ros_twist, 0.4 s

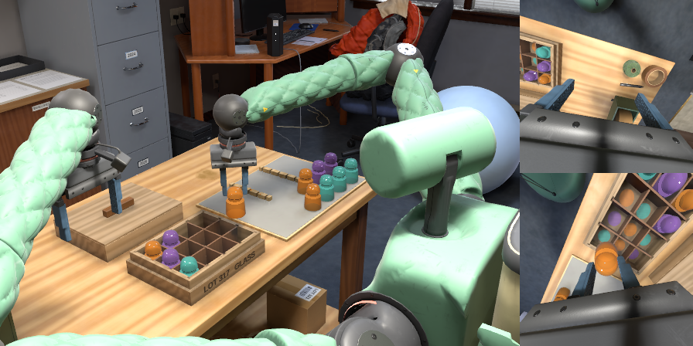R 636 -181 185, 0 -1 -100, 73 68 0, 40. L 610 277 326, 0 0 -100, 0 100 0, 110. Base. Camera -214 875 883, 53 -73 -43, -81 -58 -2

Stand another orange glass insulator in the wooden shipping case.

right_twist: {linear: {x: -0.020, y: 0.239, z: -0.011}, angular: {x: 0.00, y: 0.00, z: 0.00}}
right_gripper: {position: 0.030}
left_twist: {linear: {x: 0.000, y: 0.002, z: 0.000}, angular: {x: -0.01, y: 0.00, z: 0.00}}
left_gripper: {position: 0.110}
cmd_vel: {linear: {x: 0.000, y: 0.000}, angular: {z: 0.000}}
